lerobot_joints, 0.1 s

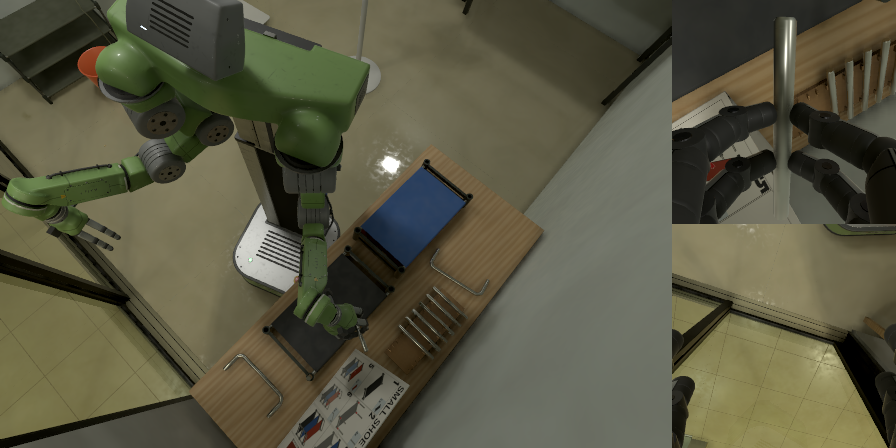R joints 33 -38 95 60 108 161 -15, 370 -387 239, 0 0 -100, 0 100 0, 126, tips 18 -74 147, 18 74 147, -18 74 147, -18 -74 147. L joints 24 -29 37 108 19 -134 -30, 305 433 156, -9 50 -86, -69 59 42, 6, tips 18 10 146, 18 -12 146, -18 -12 146, -18 10 145. Torso joints 711. Base. Camera 437 383 1303, -33 -11 -94, -39 92 3
{"right_j1.pos": 33.2, "right_j2.pos": -37.6, "right_j3.pos": 94.9, "right_j4.pos": 60.1, "right_j5.pos": 108.5, "right_j6.pos": 161.0, "right_j7.pos": -14.7, "right_grip.pos": 100, "right_thumb_x.pos": 18.4, "right_thumb_y.pos": -73.8, "right_thumb_z.pos": 146.7, "right_index_x.pos": 18.4, "right_index_y.pos": 73.6, "right_index_z.pos": 146.7, "right_middle_x.pos": -18.4, "right_middle_y.pos": 73.6, "right_middle_z.pos": 146.7, "right_ring_x.pos": -18.4, "right_ring_y.pos": -73.6, "right_ring_z.pos": 146.7, "left_j1.pos": 23.8, "left_j2.pos": -28.5, "left_j3.pos": 37.0, "left_j4.pos": 108.0, "left_j5.pos": 18.7, "left_j6.pos": -134.2, "left_j7.pos": -30.5, "left_grip.pos": 5, "left_thumb_x.pos": 18.4, "left_thumb_y.pos": 10.2, "left_thumb_z.pos": 146.0, "left_index_x.pos": 18.4, "left_index_y.pos": -11.9, "left_index_z.pos": 145.8, "left_middle_x.pos": -18.4, "left_middle_y.pos": -11.9, "left_middle_z.pos": 145.7, "left_ring_x.pos": -18.4, "left_ring_y.pos": 10.3, "left_ring_z.pos": 145.5, "t1.pos": 711.2, "forward.pos": 0.0, "left.pos": 0.0, "turn_left.pos": 0.0}

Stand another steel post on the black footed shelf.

{"right_j1.pos": 33.2, "right_j2.pos": -37.6, "right_j3.pos": 94.9, "right_j4.pos": 60.1, "right_j5.pos": 108.5, "right_j6.pos": 161.0, "right_j7.pos": -14.7, "right_grip.pos": 100, "right_thumb_x.pos": 18.4, "right_thumb_y.pos": -73.8, "right_thumb_z.pos": 146.7, "right_index_x.pos": 18.4, "right_index_y.pos": 73.6, "right_index_z.pos": 146.7, "right_middle_x.pos": -18.4, "right_middle_y.pos": 73.6, "right_middle_z.pos": 146.7, "right_ring_x.pos": -18.4, "right_ring_y.pos": -73.6, "right_ring_z.pos": 146.7, "left_j1.pos": 17.3, "left_j2.pos": -29.8, "left_j3.pos": 34.7, "left_j4.pos": 109.7, "left_j5.pos": 13.5, "left_j6.pos": -131.2, "left_j7.pos": -36.0, "left_grip.pos": 0, "left_thumb_x.pos": 18.4, "left_thumb_y.pos": -6.9, "left_thumb_z.pos": 137.1, "left_index_x.pos": 18.4, "left_index_y.pos": 12.9, "left_index_z.pos": 132.8, "left_middle_x.pos": -18.4, "left_middle_y.pos": 12.7, "left_middle_z.pos": 133.5, "left_ring_x.pos": -18.4, "left_ring_y.pos": -13.0, "left_ring_z.pos": 133.4, "t1.pos": 711.2, "forward.pos": 0.0, "left.pos": 0.0, "turn_left.pos": 0.0}
